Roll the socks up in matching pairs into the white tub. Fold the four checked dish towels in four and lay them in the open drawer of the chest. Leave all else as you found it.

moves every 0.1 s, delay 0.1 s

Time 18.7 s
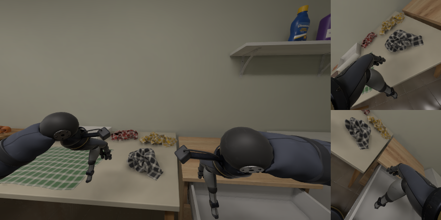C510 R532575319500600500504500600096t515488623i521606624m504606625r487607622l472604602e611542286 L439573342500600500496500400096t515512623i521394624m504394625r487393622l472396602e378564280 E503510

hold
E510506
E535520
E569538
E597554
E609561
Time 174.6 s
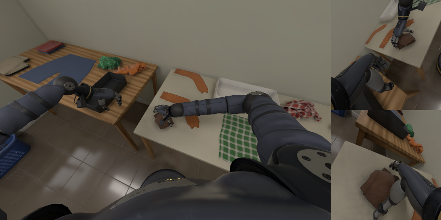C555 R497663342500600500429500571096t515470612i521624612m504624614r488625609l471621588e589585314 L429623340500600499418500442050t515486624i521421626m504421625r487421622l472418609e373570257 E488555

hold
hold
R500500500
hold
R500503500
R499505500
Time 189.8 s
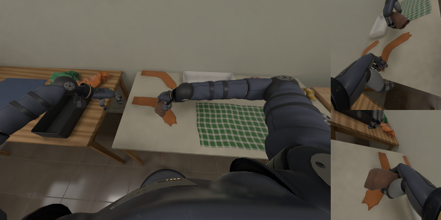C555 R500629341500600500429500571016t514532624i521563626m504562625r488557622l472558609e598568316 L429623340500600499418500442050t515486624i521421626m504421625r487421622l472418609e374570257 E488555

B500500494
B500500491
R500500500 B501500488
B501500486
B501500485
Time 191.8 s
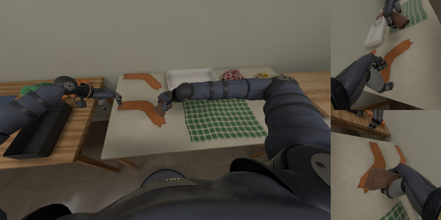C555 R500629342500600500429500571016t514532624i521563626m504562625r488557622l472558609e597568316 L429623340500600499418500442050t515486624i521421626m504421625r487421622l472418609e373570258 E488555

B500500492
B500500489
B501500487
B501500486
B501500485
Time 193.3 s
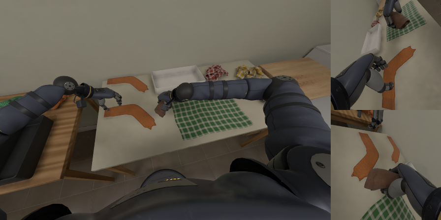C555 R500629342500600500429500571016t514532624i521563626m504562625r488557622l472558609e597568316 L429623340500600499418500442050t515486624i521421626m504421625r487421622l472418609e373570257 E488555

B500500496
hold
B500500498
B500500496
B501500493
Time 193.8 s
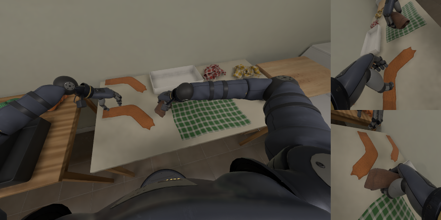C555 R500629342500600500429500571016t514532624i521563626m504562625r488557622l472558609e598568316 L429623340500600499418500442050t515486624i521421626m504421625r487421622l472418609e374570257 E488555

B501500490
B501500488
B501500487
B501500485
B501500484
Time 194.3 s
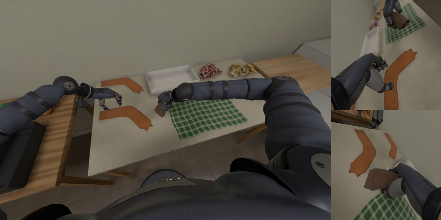C555 R500629342500600500429500571016t514532624i521563626m504562625r488557622l472558609e597568316 L429623340500600499418500442050t515486624i521421626m504421625r487421622l472418609e373570257 E488555

B501500483
B501500483
B501500483
B501500484
B501500486
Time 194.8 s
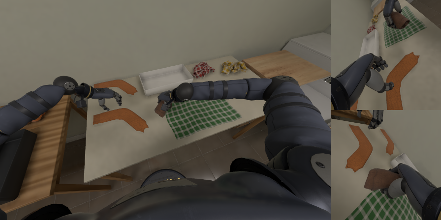C555 R500629342500600500429500571016t514532624i521563626m504562625r488557622l472558609e597568316 L429623340500600499418500442050t515486624i521421626m504421625r487421622l472418609e373570257 E488555

B501500487
B501500489
B501500491
B500500493
hold
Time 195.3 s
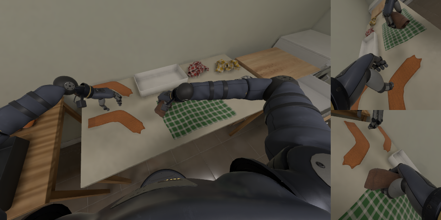C555 R500629342500600500429500571016t514532624i521563626m504562625r488557622l472558609e597568316 L429623340500600499418500442050t515486624i521421626m504421625r487421622l472418609e373570257 E488555

B500500498
B501500496
B501500492
B500500491
hold
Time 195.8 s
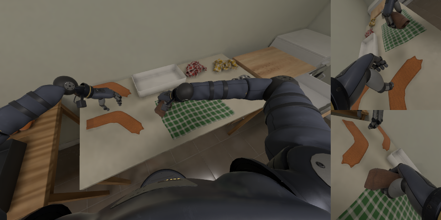C555 R500629342500600500429500571016t514532624i521563626m504562625r488557622l472558609e598568316 L430623340501600499418500442050t515486624i521421626m504421625r487421622l472418609e374570257 E488555

B501500499
B502500501
B503500501
B504500501
B506500502
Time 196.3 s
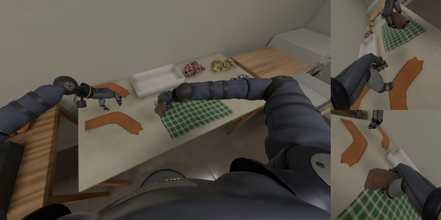C555 R500629342500600500429500571016t514532624i521563626m504562625r488557622l472558609e598568316 L429623340500600499418500442050t515486624i521421626m504421625r487421622l472418609e374570258 E488555

B507500502
B508500502
B508500502
B509500502
B510500502
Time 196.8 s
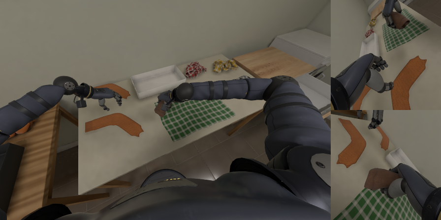C555 R500629342500600500429500571016t514532624i521563626m504562625r488557622l472558609e597568317 L429623340500600499418500442050t515486624i521421626m504421625r487421622l472418609e373570258 E488555

B511500502
B510500502
B510500502
B510500502
B511500502
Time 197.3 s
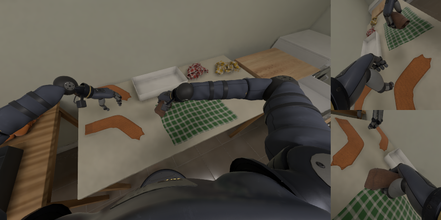C555 R500629341500600500429500571016t514532624i521563626m504562625r488557622l472558609e598568316 L429623340500600499418500442050t515486624i521421626m504421625r487421622l472418609e373570257 E488555

B510500502
B509500501
B508500501
B507500501
B506500501
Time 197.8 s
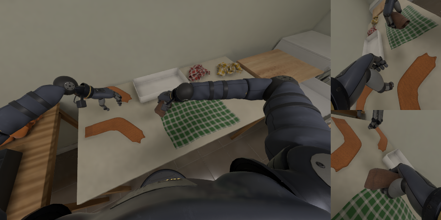C555 R500629341500600500429500571016t514532624i521563626m504562625r488557622l472558609e598568316 L429623340500600499418500442050t515486624i521421626m504421625r487421622l472418609e374570257 E488555

B505500501
B504500501
B503500501
hold
hold
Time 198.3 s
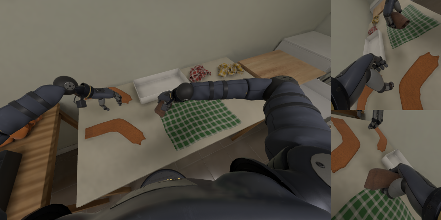C555 R500629341500600500429500571016t514532624i521563626m504562625r488557622l472558609e597568316 L429623340500600499418500442050t515486624i521421626m504421625r487421622l472418609e373570257 E488555

B502500500
B503500500
B505500501
B506500501
B508500502
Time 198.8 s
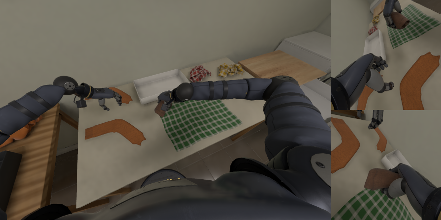C555 R500629342500600500429500571016t514532624i521563626m504562625r488557622l472558609e597568316 L429623340500600499418500442050t515486624i521421626m504421625r487421622l472418609e373570258 E488555

B509500502
B509500502
B510500502
B510500502
B510500502
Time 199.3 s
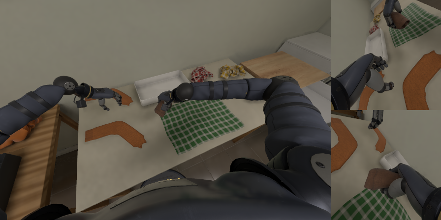C555 R500629342500600500429500571016t514532624i521563626m504562625r488557622l472558609e597568317 L429623340500600499418500442050t515486624i521421626m504421625r487421622l472418609e373570258 E488555

B510500502
B510500502
B509500502
B508500501
B506500501
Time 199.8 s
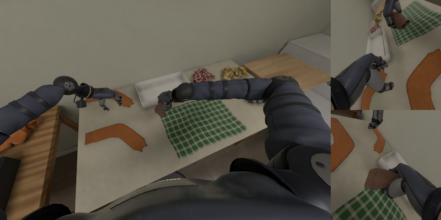C555 R500629341500600500429500571016t514532624i521563626m504562625r488557622l472558609e598568316 L429623340500600499418500442050t515486624i521421626m504421625r487421622l472418609e373570257 E488555

B505500501
B504500501
hold
hold
B501500500
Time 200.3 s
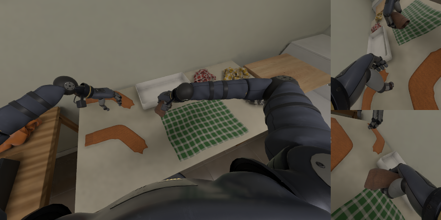C555 R500629341500600500429500571016t514532624i521563626m504562625r488557622l472558609e598568316 L429623340500600499418500442050t515486624i521421626m504421625r487421622l472418609e374570257 E488555

B503500500
B505500501
B506500501
B507500501
B508500501
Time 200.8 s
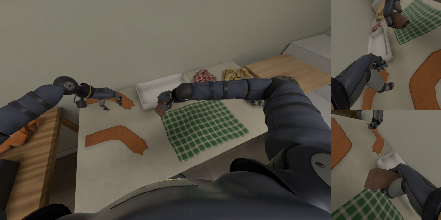C555 R500629342500600500429500571016t514532624i521563626m504562625r488557622l472558609e597568316 L429623340500600499418500442050t515486624i521421626m504421625r487421622l472418609e373570257 E488555

B509500502
B510500502
B510500502
B510500502
B510500502
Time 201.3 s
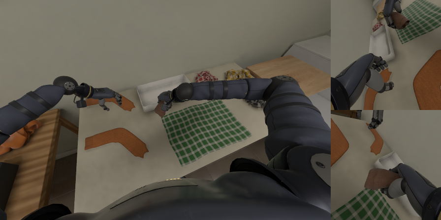C555 R500629342500600500429500571016t514532624i521563626m504562625r488557622l472558609e597568316 L429623340500600499418500442050t515486624i521421626m504421625r487421622l472418609e373570257 E488555

B510500502
B509500502
B508500502
B506500501
B505500501
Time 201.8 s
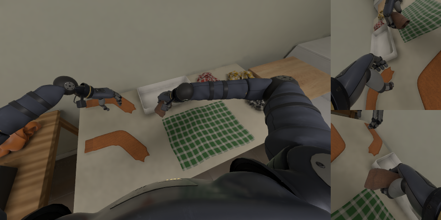C555 R500629341500600500429500571016t514532624i521563626m504562625r488557622l472558609e598568316 L429623340500600499418500442050t515486624i521421626m504421625r487421622l472418609e373570257 E488555

B504500501
hold
hold
B501500500
B504500500
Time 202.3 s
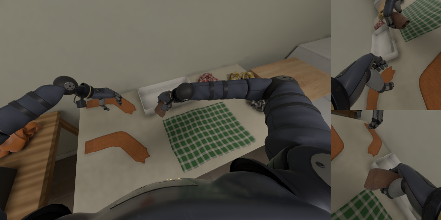C555 R500629341500600500429500571016t514532624i521563626m504562625r488557622l472558609e597568316 L429623340500600499418500442050t515486624i521421626m504421625r487421622l472418609e373570257 E488555

B506500501
B507500501
B508500502
B510500502
B510500502
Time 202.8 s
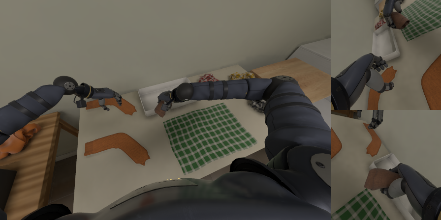C555 R500629341500600500429500571016t514532624i521563626m504562625r488557622l472558609e598568316 L429623340500600499418500442050t515486624i521421626m504421625r487421622l472418609e373570257 E488555

B510500502
B509500502
B509500502
B508500502
B506500501
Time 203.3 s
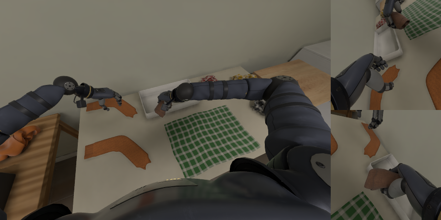C555 R500629341500600500429500571016t514532624i521563626m504562625r488557622l472558609e598568316 L429623340500600499418500442050t515486624i521421626m504421625r487421622l472418609e373570257 E488555

B504500501
hold
hold
hold
E507499
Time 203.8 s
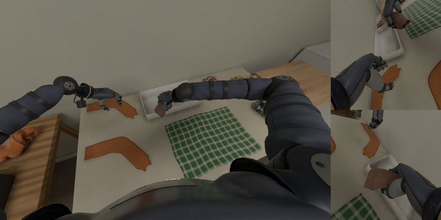C555 R500629342500600500429500571016t514532624i521563626m504562625r488557622l472558609e598568316 L429623340500600499418500442050t515486624i521421626m504421625r487421622l472418609e373570257 E488555

E529496
E559492
E581490
E584489
E564492
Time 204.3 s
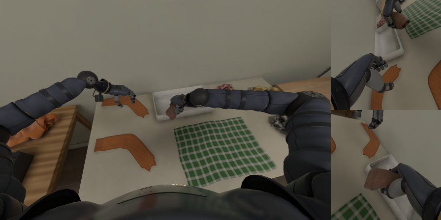C554 R522630339500600500444500583016t514532624i521563626m504562625r488557622l472558609e612568295 L452624351500600499409500459050t515486624i521421626m504421625r487421622l472418609e381570281 E499554

hold
hold
hold
hold
hold
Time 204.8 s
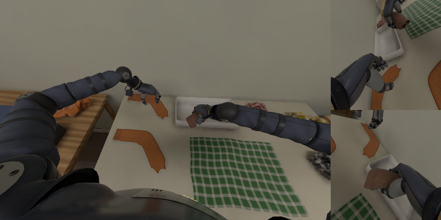C552 R546630332500600500464500593016t514532624i521563626m504562625r488557622l472558609e624569269 L480624359500600499402500480050t515486624i521421626m504421625r487421622l472418609e396571306 E512552

hold
R500500501 L499500500t500499500i500501500
R501500509500501500500 L495500502500496500500l501501500
R503500517 L490499503500493500500m500501500r500501500
R503500521500501500500 L487499504500491500500t500499500
R503500522500502500500 L486500505500490500500i500501500r500502500l500501500
R503501524 L485500505500489500500t500494500i500504500m500501500r500501500
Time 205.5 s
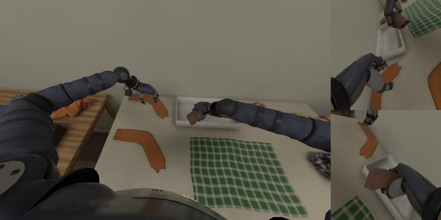C552 R547631338500600500465500594016t514532624i521563626m504562625r488557622l472558609e622569271 L477624360500600499404500472049t515485624i521421626m504421625r487421622l473419609e393570304 E512552

R504501525500502500500 L484500505500489500500t500498500i500502500m500502500r500502500l500502500
R504502525500503500500 L484499506500488500500t500494499i500504499m500503499
R504503525e490498512 L482499507501486500500t500501500i500501500m500501500r500502500l500502500
R504504525501502500500 L480500508501485500500t499500500m500501500
R504504524501503500500 L479500508500485500500m500499500r500502500l500502500
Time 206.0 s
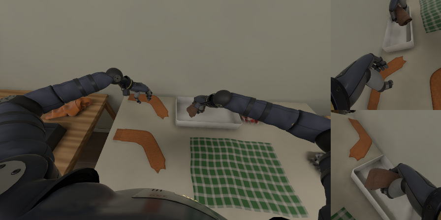C552 R549632351500600499469501595016t514532624i521563626m504562625r488557622l472558609e618569277 L468624363500600500413500451041t516480624i521426625m504424625r487423622l473421609e388568300 E512552

R503506521500503500500 L479500508500484500500t500496500i500503500m500501500
R504507520500503500500 L478500509500483501500t500499500i500501500m500502500
R503510518501504500500 L477501509500482501500t500496500i500503500m500502500l500501500
R502512516501504500500 L477503509500481500500t500501500i500500499m500499500
R503515514500504500500 L477504509500481500500m500501500
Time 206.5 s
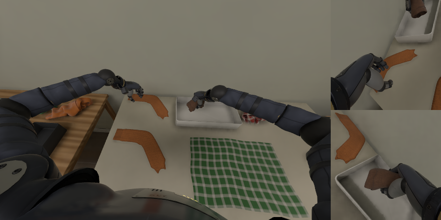C552 R550636363500600500474500597016t514532624i521563626m504562625r488557622l472558609e612571282 L456624368500600500433500426038t515479624i521427626m504425625r487425622l473423609e383567295 E512552

R503518512500504500500 L478504510500482500500t500501500i500499500r500501500
R502520510501504499500 L480505510501483500500
R501520508501503500500 L482506509501483501500i500499500m501500500l500501500
R501520505500503500500e492507504 L485505509500484501500i500501500m500501500e501497501
R501519503 L488504509500486500500m500500501e502499503
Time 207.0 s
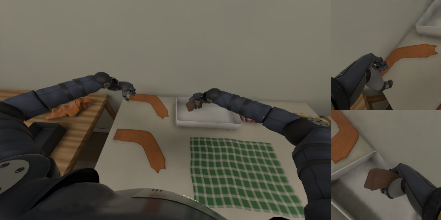C552 R552645369500600500481500598016t514532624i521563626m504561625r488557622l472558609e606576285 L444627373500600500461500408039t515480624i521426625m504426625r487426622l473424609e381567292 E512552

R501518503 L490503508500487500500t500495500i500503500m500501500
R500520501 L491504507500488500500t500500501i500499500r500501500
R500520501 L492504507500489500500t500500501i500499500
R500519500 L494504507500490500500t500501500i500499500m500501500l500501500
R500519500 L495503507500491501500i500501500
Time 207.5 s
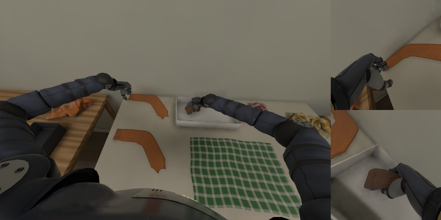C552 R552656371500600500482500598016t514532624i521563626m504561625r488557622l472558609e602581286 L439629378501600500485500401037t515479625i521427625m504427625r487427622l473424609e382567293 E512552

R501517500 L496502506500492501500
R500510500 L498501503500495500500
R500503500
hold
hold
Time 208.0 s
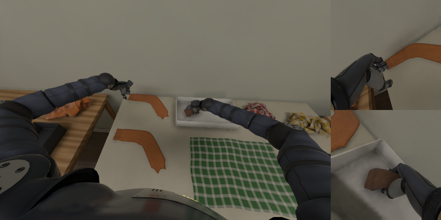C552 R552663371500600500482500598016t514532624i521563626m504561625r488557622l472558609e600585286 L437630380500600500496500400036t515478625i521428625m504428625r487427622l473425609e384569295 E512552

L500500500
R500501500t501501500r500501500l500501500
Rt501496500i500503500m500504500r500508500l500508500
Rt501493500i500506500m500507500r500512500l500511500
Rt501493500i500506500m500507500r500509500l500511500
Rt500495500i500505500r500507500l500507500
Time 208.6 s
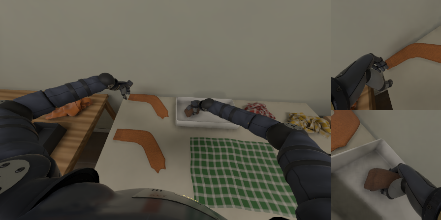C552 R552663371500600500482500598022t515528624i521566626m504565625r487563622l472565609e600585286 L437630380500600500496500400036t515478625i521428625m504428625r487427622l473425609e384569295 E512552

Ri500502500m500502500r500503500
Rt500499500
Rt500501500
Rt500497500i500503500m500504500r500504500l501504500
hold
hold
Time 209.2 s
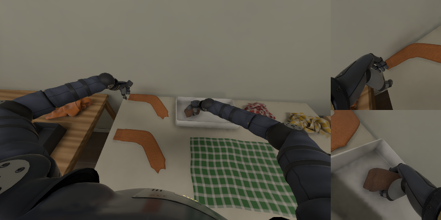C552 R552663371500600500482500598032t515523625i521570626m504570625r487571622l472572609e600585286 L437630380500600500496500400036t515478625i521428625m504428625r487427622l473425609e384569295 E512552

Rl500501500
Rt500497500i500503500m500503500r500503500l500503500
Rt500496500i500504500m500504500r500504500l500504500
hold
hold
Rt500497500i500503500m500503500r500503500l500503500
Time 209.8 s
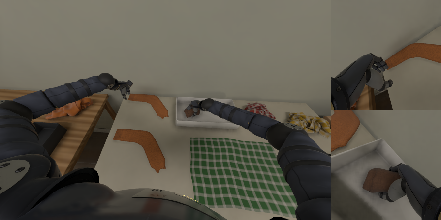C552 R552663371500600500482500598045t515517624i521577626m504577625r487577622l473579609e600585286 L437630380500600500496500400036t515478625i521428625m504428625r487427622l473425609e384569295 E512552

Rt500496500i500504500m500504500r500504500l500504500
hold
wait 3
Rt501497500i500504500m500503500r500503500l500504500
Rt501496500m500504500r500504500l500503500
Rl500503500
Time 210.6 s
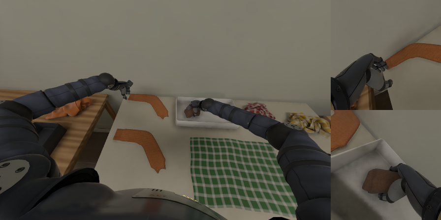C552 R552663371500600500482500598056t515512625i521582626m504582625r487583622l473585609e600585286 L437630380500600500496500400036t515478625i521428625m504428625r487427622l473425609e384569295 E512552

Rt500498500
Rt500496500i500504500m500504500r500503500l500504500
Rt500496500i500504500m500504500r500504500l500502500
hold
Rl500501500
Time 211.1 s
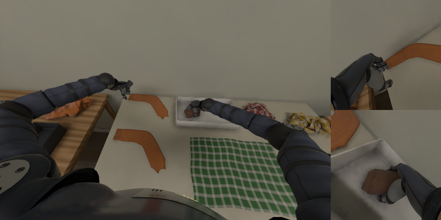C552 R552663371500600500482500598066t515506625i521587626m504588625r487588622l472590609e600585286 L437630380500600500496500400036t515478625i521428625m504428625r487427622l473425609e384569295 E512552

Rt500496500i500504500m500504500r500504500l500504498
Rt500496500i500504500r500504500l500505498
Rt500496500
hold
Rt500495500i500505500m500505500r500504500l499505498
Rl499505498
